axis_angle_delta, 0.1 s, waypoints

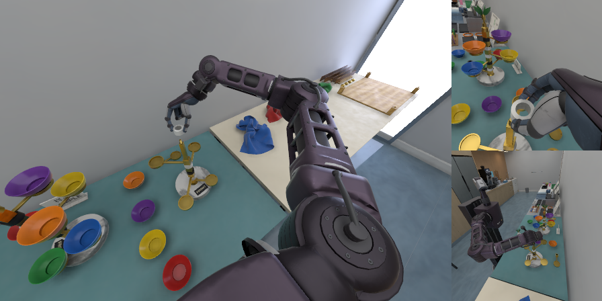R 504 -139 339, -37 38 -85, 72 70 0, 27, tips 13 19 104, 20 58 105, 5 59 105, -9 36 47, -18 35 42. Base. Head -36 49. Camera 115 -48 660, 53 -38 -76, -58 -81 0

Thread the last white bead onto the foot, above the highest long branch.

position: 0.3 -0.6 -0.7; rotation: -0.48 -0.11 0.87 0.8; gripper: 1.2; thumb: 0.1 1.3 -0.3; index: -0.1 -0.7 -0.2; middle: 0.0 -0.6 -0.2; ring: 0.0 0.0 0.0; little: 0.1 -0.1 0.1
base: 0.0 0.0 0.0
head: 0.8 0.0
